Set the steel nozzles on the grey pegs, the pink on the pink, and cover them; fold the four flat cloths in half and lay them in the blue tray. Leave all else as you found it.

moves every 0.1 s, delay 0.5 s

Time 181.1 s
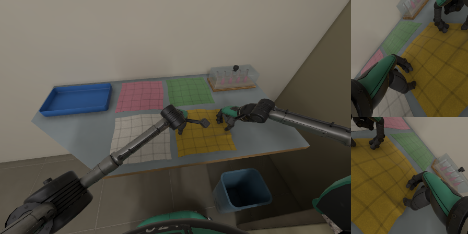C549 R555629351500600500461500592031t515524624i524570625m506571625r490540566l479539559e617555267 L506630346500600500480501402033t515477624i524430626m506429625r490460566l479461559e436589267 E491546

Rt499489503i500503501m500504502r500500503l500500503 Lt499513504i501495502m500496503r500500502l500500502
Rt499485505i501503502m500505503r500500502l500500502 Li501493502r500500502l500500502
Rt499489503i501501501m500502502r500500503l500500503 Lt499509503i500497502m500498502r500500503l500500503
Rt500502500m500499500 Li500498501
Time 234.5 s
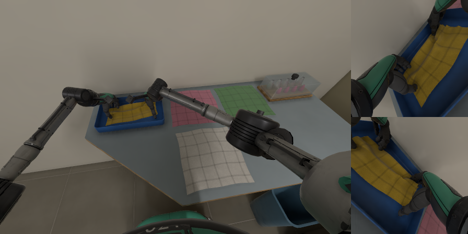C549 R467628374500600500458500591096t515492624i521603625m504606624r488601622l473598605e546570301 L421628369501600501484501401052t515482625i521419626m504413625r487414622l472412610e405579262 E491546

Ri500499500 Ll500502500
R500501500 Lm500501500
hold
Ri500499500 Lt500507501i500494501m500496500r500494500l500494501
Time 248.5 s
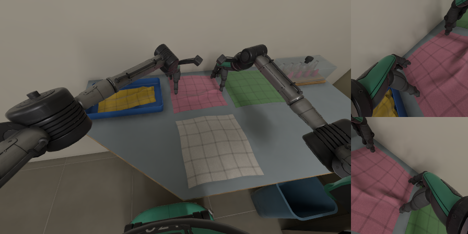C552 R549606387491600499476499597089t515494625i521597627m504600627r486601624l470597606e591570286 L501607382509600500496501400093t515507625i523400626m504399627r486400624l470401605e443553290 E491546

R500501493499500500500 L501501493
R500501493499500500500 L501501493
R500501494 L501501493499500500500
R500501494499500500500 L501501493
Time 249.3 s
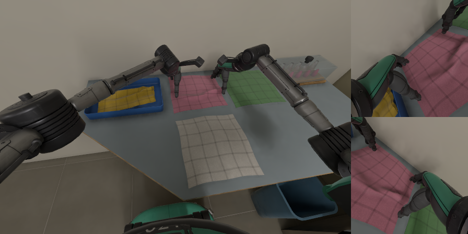C552 R550606383492600497476501597096t515488623i521603625m504606626r487607621l473601604e594570284 L501607377509600499496499400096t515512623i521394624m504394625r488393622l472395602e439554290 E491546

R500502497 L500503496
R500503498 L500503498
R500504499 L500503499
R500504500 L500504500
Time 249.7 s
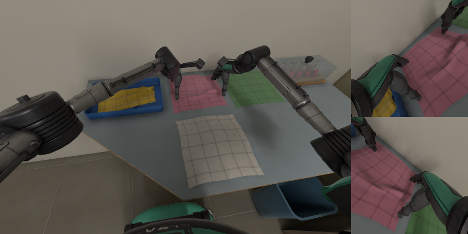C552 R550607380492600496476502597096t515488623i521603625m504606626r487607621l473601604e595570283 L502607375509600498496498400096t515512623i521394624m504394625r488393622l472395602e438555289 E491546

R500504500 L500503500
R500503500 L500503500
R500503499 L500503500
R500503500 L500504500
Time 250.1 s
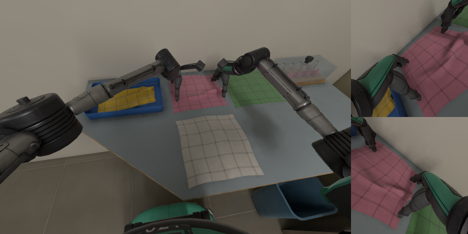C552 R550607379492600496476502597096t515488623i521603625m504606626r487607621l473601604e596570282 L502609374509600497496497400096t515512623i521394624m504394625r488393622l472395602e437556289 E491546

R500503500 L500504500
R500503500 L500504499
R500503499 L500503499
R500503500 L500503500
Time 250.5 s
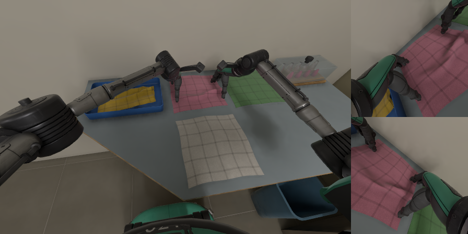C552 R550609379492600495476503597096t515488623i521603625m504606626r487607621l473601604e596571282 L502610374509600497496497400096t515512623i521394624m504394625r488393622l472395602e437556289 E491546

R500503500 L500503500
R500503500 L500503500
hold
R500503500 L500504500
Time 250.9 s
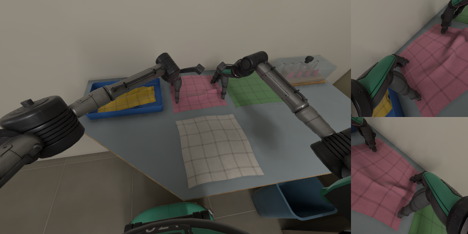C552 R550611379492600495476503597096t515488623i521603625m504606626r487607621l473601604e595571282 L502612374509600497496497400096t515512623i521394624m504394625r488393622l472395602e438557289 E491546

hold
R500503500 Lm501499501
hold
hold
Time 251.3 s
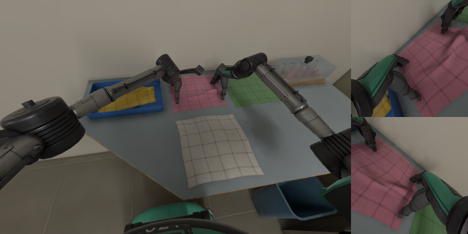C552 R550612380492600496476502597096t515488623i521603625m504607625r487607621l473601604e595572282 L502612374509600498496498400096t515512623i521394624m504394625r488393622l472395602e438557289 E491546

hold
L500503500
R500502500
L500502498
R500502499m501499500 L500503496m501499501
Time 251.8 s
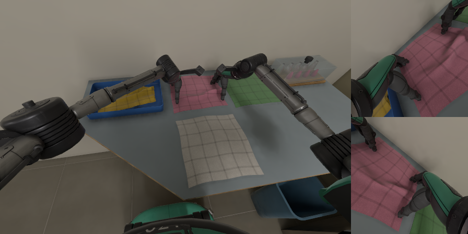C552 R550612380492600497476501597096t515488623i521603625m504607625r487607621l473601604e595572282 L502612374509600499497499400096t515512623i521394624m504394625r488393622l472395602e438557289 E491546

R500502498 L500503495
R500502497 L501502495
R500502497 L501502494m501503501
R501501497 L501502494
R500501497m501496501 L501502494m501506501
R500501497 L501502494m500508501
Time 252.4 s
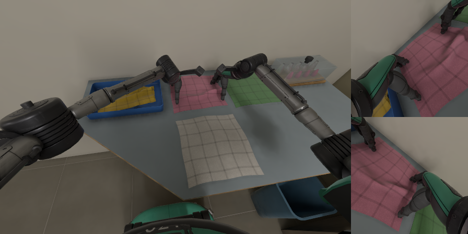C552 R550612379492600496476502597096t515488623i521603625m504607625r487607621l473601604e596572281 L502612373509600499497499400096t515512623i521394624m504391625r488393622l472395602e437558288 E491546

R500501497 L501502493m500509501
R500501497m500494502 L501502493m500509501
R500501497 L501502493m500509501
R500501497m500494502 L501502493
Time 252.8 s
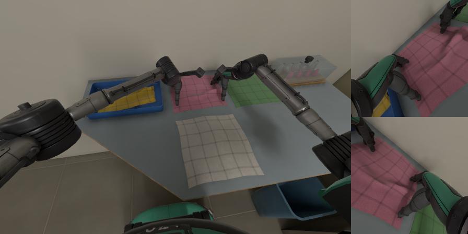C552 R550612378492600496476502597096t515488623i521603625m504609624r487607621l473601604e596572280 L502612371509600498497499400096t515512623i521394624m504388625r488393622l472395602e436558288 E491546

R501502497m500494501 L500502494m500508501
R501502497m500493501 L500502494
R500502496 L500502494e497498500
R500502496 L501502493m500507502
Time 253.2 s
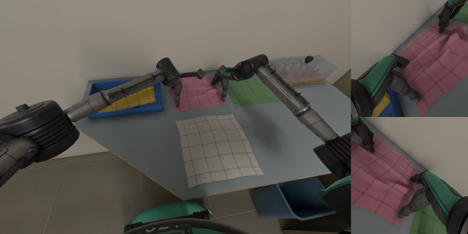C552 R550612377492600496476502597096t515488623i521603625m504608625r487607621l473601604e597572280 L502612369509600498496499400096t515512623i521394624m504392625r488393622l472395602e434559287 E491546

L501502493
R501502497m500493501 L501502493
R501502496 L500503493m499507502
L501503494
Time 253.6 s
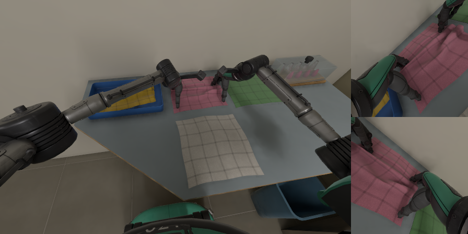C552 R550612376492600497476501597096t515488623i521603625m504607625r487607621l473601604e598572279 L503613367509600498496499400096t515512623i521394624m505393625r488393622l472395602e433559287 E491546

L500503495
hold
Lm500509501
hold
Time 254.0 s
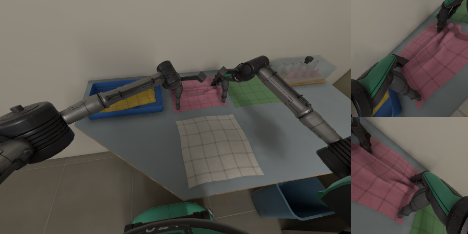C552 R550612376492600497476501597096t515488623i521603625m504607625r487607621l473601604e598572278 L503612365509600498496499400096t515512623i521394624m504393625r488393622l472395602e432559287 E491546

hold
Lm500509501
hold
hold
L500502498
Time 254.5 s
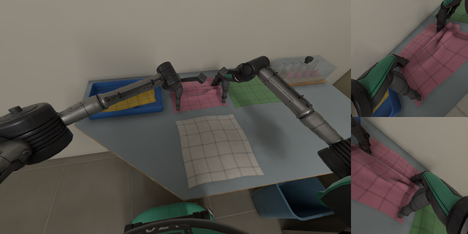C552 R550612375492600497476501597096t515488623i521603625m504606625r487607621l473601604e598572278 L503613364509600499496499400096t515512623i521394624m504393625r488393622l472395602e431559287 E491546

L500502499
R500502502 L500502502
R500502505 L500502504
R499502506 L499502505m500505501
R499502506m499498501 L499503506
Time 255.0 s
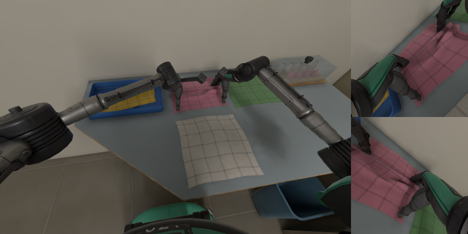C552 R550612375492600497476501597096t515488623i521603625m504606625r487607621l473601604e598572278 L503613364509600499496499400096t515512623i521394624m504394625r488393622l472395602e431559287 E491546

R500503507m499500501 L499503506m500501501
R500503508m499503500 L499503507m499498501
R500503508m499506500 L499503507m499494500
R500503509m499509500 L499504508m499491500
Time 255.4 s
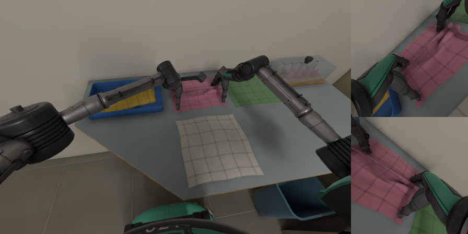C552 R550612377492600496476502597096t515488623i521603625m505602626r487607621l473601604e597572280 L503612366509600498496499400096t515512623i521394624m504399626r488393622l472395602e432559287 E491546

R500503509m499511499 L498504509m499489499
R500503509m499512499 L498504509m499487499
R499503509m499512498 L498504509m499486498
R499503509m499510498 L498503508m499486498
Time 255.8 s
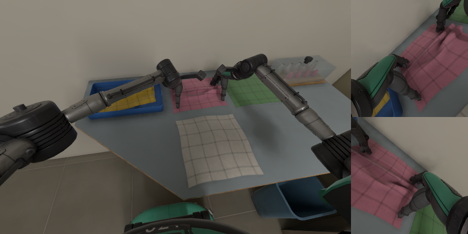C552 R550612380492600496476502597096t515488623i521604625m504597626r487607621l473601604e595572282 L503612368509600498496498400096t515512623i521394624m504404626r488393622l472395602e434559288 E491546

R499503509 L498503508m499487498
R499502508 L498503508m499490499
R500502508 L499502509
R500502508m500503500 L499502508
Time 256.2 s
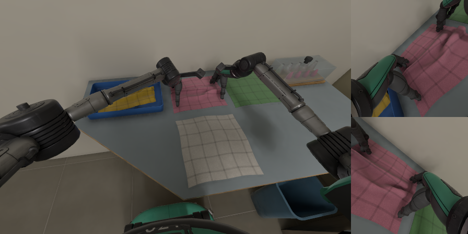C552 R549612382492600496476502597096t515488623i521604625m504606626r487607621l473601604e593572284 L502612371509600498496498400096t515512623i521394624m504399626r488393622l472395602e436558288 E491546

R500501508m500501500 L499502508m499497499
R499502507 L499502507
R499502505m499501500 Lm500499500
Rm499501500 L499502502m500499500
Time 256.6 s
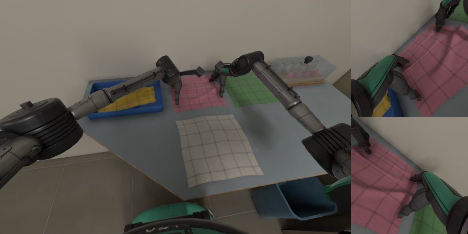C552 R549612385492600496476502597096t515488623i521604625m504610625r487607621l473601604e591571286 L502613373509600498496498400096t515512623i521394624m504390625r488393622l472395602e437558289 E491546

Lm500500501
hold
Rm500502500 Lm500501500
hold
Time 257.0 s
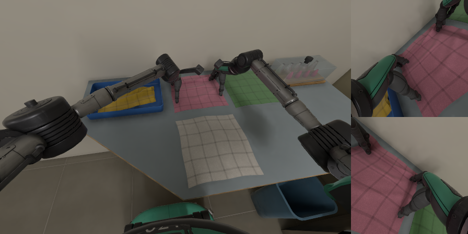C552 R549612387492600496476502597096t515488623i521604625m504607625r487607621l473602604e590571287 L502613375509600498496498400096t515512623i521394624m504390625r488393622l472395602e439557289 E491546

R501500501 L500500500m500502500
R501497500 L500497500
R501495497 L500495499
R501494493 L500494496m500502500
R501495488m500499500 L501495492m500501500
R502497484m500498500 L502497490
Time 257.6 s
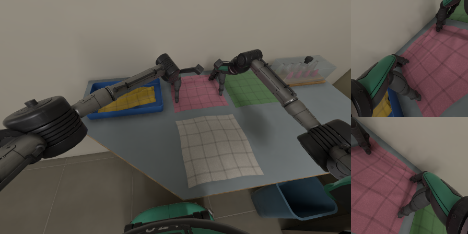C552 R549612387492600496476502597096t515488623i521604625m504607625r487607621l473602604e589571287 L502613376509600498496498400096t515512623i521394624m504391625r488393622l472395602e439557289 E491546

R502501485 L501501491
R502504488499500500500 L501504492
R501505493 L501505495
R501505497 L500505498
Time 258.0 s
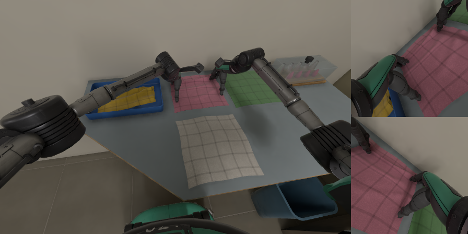C552 R549610384492600496476502597096t515488623i521604625m504608625r487607621l473602604e592571285 L502611374509600497496498400096t515512623i521394624m504393625r488393622l472395602e438557289 E491546

R500504499 L500504500
L500503500
R500503499 L500503500
hold
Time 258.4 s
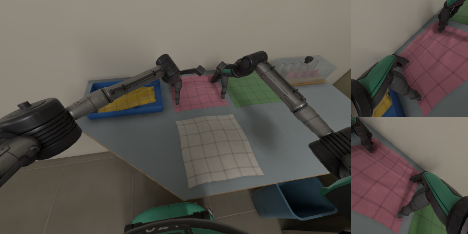C552 R550611380492600495476503597096t515488623i521604625m504607625r487607621l473602604e595571282 L502611371509600497496497400096t515512623i521394624m504393625r488393622l472395602e436558288 E491546

R500502499 L500503499e498497501
R500502497m501498501 L500502496
R500502495 L500502495
R501502494 L501502495m500502501
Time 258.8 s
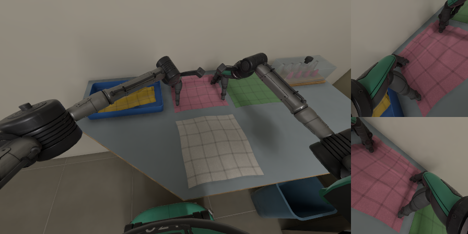C552 R550612380492600495476503597096t515488623i521604625m504607625r487607621l473602604e595572282 L502612371509600498496498400096t515512623i521394624m504393625r488393622l472395602e436558288 E491546

R501502494m501495501 L501502494
R501502494 L501501493m500505502
R500502494m500493501 L501501493m500507502
R501502494m500493501 L501502494m500508502
